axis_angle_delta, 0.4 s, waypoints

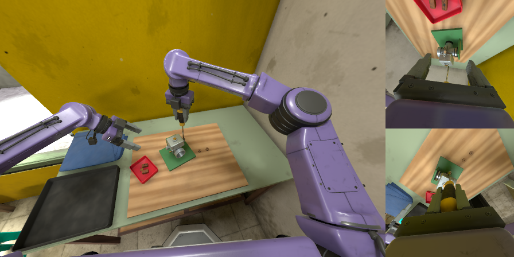R 531 15 273, 1 0 -100, -41 -91 0, 30. L 488 212 199, 9 -64 -77, 99 14 0, 85. Base. Camera 129 -5 640, 67 -5 -74, -7 -100 0

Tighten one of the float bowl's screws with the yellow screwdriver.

right position: 0.0 0.2 -0.2; rotation: 0.00 0.00 -1.00 62.3; gripper: 0.0
left position: 0.1 -0.1 0.0
base: 0.0 0.0 0.0
